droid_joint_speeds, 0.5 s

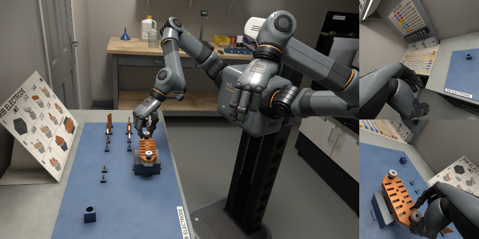R joints 124 60 -116 125 71 -50 91, 550 -33 128, -1 -1 -100, 99 14 -1, 18, tips 17 23 124, 26 70 125, 6 44 74, -13 40 66. L joints 139 106 -100 121 92 -97 64, 474 355 375, -1 0 -100, -88 -47 1, 35, tips 17 -21 124, 26 -72 125, 6 -72 124, -13 -40 67. Torso joints 585. Base. Camera 938 779 650, -49 -74 -45, -85 51 9

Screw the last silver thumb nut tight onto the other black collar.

[-0.34, 0.18, 0.37, -0.26, 1.07, 0.47, -2.39, 0.82, 0.000, 0.000, 0.000, 0.000, 0.000, 0.000, 0.000, 0.000, 0.000, 0.000, 0.000, 0.000, 0.00, -0.01, 0.00, 0.00, 0.00, 0.00, 0.00, 0.64, 0.000, 0.000, 0.000, 0.000, 0.000, 0.000, 0.000, 0.000, 0.000, 0.000, 0.000, 0.000, -0.001, 0.000, 0.000, 0.000]
